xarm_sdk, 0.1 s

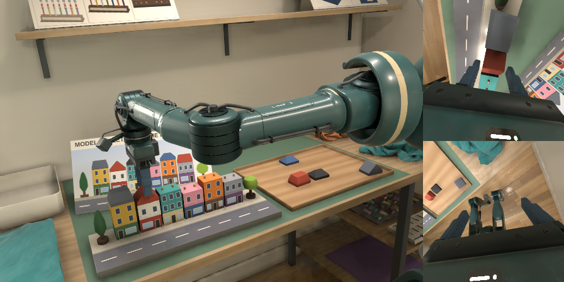R 347 -261 1098, 1 12 -99, -12 -99 -12, 110. L 254 684 914, -1 1 -100, 96 27 0, 55. Base. Camera -556 619 1290, 94 -13 -32, -16 -98 -7
right.set_servo_cartesian([346.6, -261.4, 1098.1, -173.0, 0.5, -6.8])
right.set_gripper_position(850)
left.set_servo_cartesian([254.3, 683.7, 914.1, -179.7, -0.4, 105.4])
left.set_gripper_position(423)
base.move(0.0, 0.0, 0.0)

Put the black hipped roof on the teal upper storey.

right.set_servo_cartesian([346.5, -261.8, 1098.0, -173.0, 0.5, -6.8])
left.set_servo_cartesian([263.9, 656.6, 938.1, -179.7, -0.4, 105.4])
